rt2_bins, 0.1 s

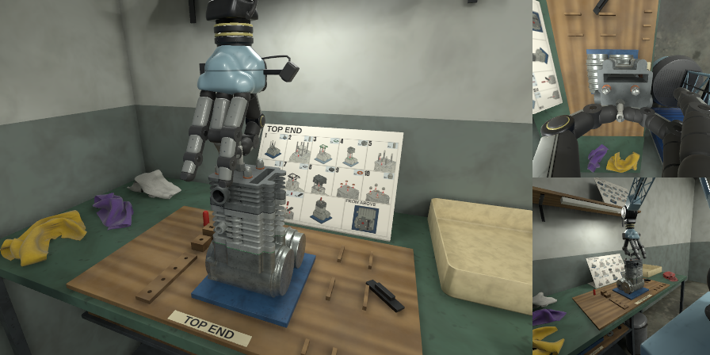R 625 -123 297, 1 0 -100, -100 -7 -1, 6, tips 0 -17 157, 30 95 176, 0 12 160, -30 103 173. Base. Camera 204 -407 442, 82 45 -35, 48 -88 -1

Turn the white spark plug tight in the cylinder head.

0 128 127 127 128 128 132 243 128 128 128 128 128 128 128 128 128 128 128 128 128 128 128
